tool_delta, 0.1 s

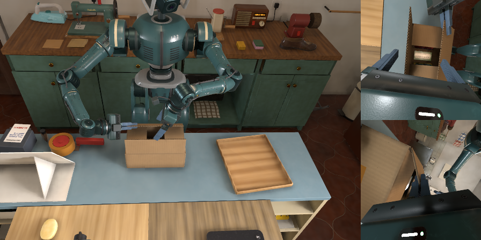R -158 914 898, 87 28 40, -3 -79 61, 3. L -43 832 812, -46 89 -2, 4 4 100, 110. Base. Camera 1056, 4 69 72, 100 -6 0

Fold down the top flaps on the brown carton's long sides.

R502499500500499501497 L491499517502504487500 B500500500
